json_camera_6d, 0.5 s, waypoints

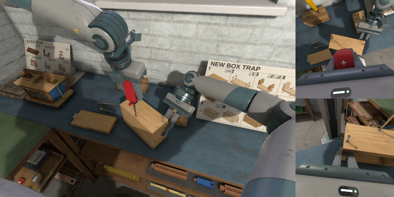R 66 148 661, -48 86 17, -68 -49 54, 19. L -52 -13 551, 14 54 83, 90 28 -34, 42. Base. Camera 636, -4 -71 -70
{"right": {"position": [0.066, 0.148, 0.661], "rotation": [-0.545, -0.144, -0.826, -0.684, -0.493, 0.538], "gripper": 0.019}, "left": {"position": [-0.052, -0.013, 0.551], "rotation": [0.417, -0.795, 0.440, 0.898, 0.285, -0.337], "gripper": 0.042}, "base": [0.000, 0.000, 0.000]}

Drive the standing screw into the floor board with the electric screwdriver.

{"right": {"position": [0.066, 0.148, 0.661], "rotation": [-0.544, -0.147, -0.826, -0.686, -0.490, 0.538], "gripper": 0.000}, "left": {"position": [-0.052, -0.001, 0.564], "rotation": [0.434, -0.789, 0.435, 0.889, 0.297, -0.349], "gripper": 0.033}, "base": [0.000, 0.000, 0.000]}
